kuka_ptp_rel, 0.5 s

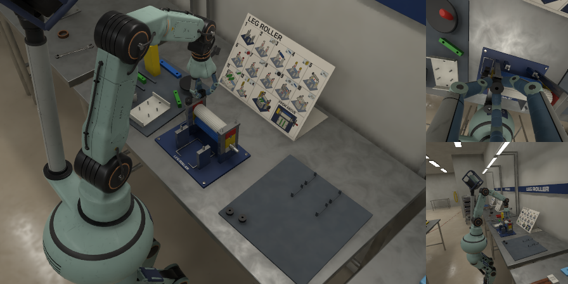R joints -15 8 107 -3 57 120, 410 110 1043, 1 0 -100, -24 -97 0, 20, tips 0 -18 146, 16 8 146, -17 9 146. Torso joints 257. Base. Camera -294 -781 2076, 43 50 -75, 76 -65 0

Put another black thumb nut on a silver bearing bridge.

PTP_REL {A1 -0.09, A2 0.20, A3 -0.25, A4 -0.17, A5 0.32, A6 37.03}
GRIP(20.2)
SET_thumb({thumb_x 0.0, thumb_y -9.5, thumb_z 3.2})
SET_index({index_x 9.4, index_y 5.7, index_z 4.0})
SET_middle({middle_x -8.0, middle_y 7.3, middle_z 4.1})
